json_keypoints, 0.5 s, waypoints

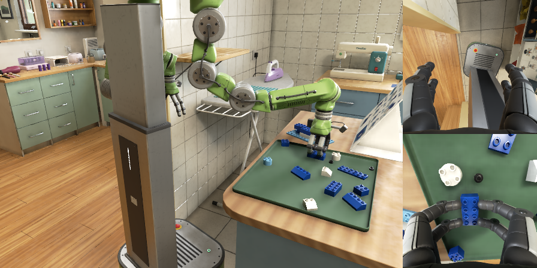R 365 -515 22, 0 0 -100, -98 -19 0, 26, tips 19 -21 131, 18 21 130, -18 21 130, -18 -21 130. L 193 199 78, 0 0 -100, 18 -98 0, 126, tips 18 74 147, 18 -74 147, -18 -74 147, -18 74 147. Base. Camera -705 -986 549, 63 68 -38, 73 -69 -1
{"right": {"points": [364.9, -515.4, 141.9, 387.4, -510.8, 21.8, 342.1, -519.3, 21.9], "thumb": [18.7, -20.9, 130.5], "index": [18.4, 21.2, 130.4], "middle": [-18.4, 21.3, 130.3], "ring": [-18.4, -21.1, 130.2]}, "left": {"points": [192.5, 198.7, 198.2, 205.5, 127.4, 77.8, 179.8, 271.2, 78.5], "thumb": [18.4, 74.0, 146.6], "index": [18.4, -74.1, 146.5], "middle": [-18.4, -74.1, 146.5], "ring": [-18.4, 74.1, 146.5]}, "base": [0.0, 0.0, 0.000]}

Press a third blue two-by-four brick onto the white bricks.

{"right": {"points": [364.4, -515.4, 140.2, 376.7, -512.7, 20.2, 352.3, -517.3, 20.2], "thumb": [18.7, -12.8, 127.1], "index": [18.4, 6.8, 124.8], "middle": [-18.4, 6.4, 124.9], "ring": [-18.4, -6.3, 124.8]}, "left": {"points": [192.8, 198.8, 198.1, 205.5, 127.5, 77.7, 179.9, 271.3, 78.5]}, "base": [0.1, 0.0, 0.000]}
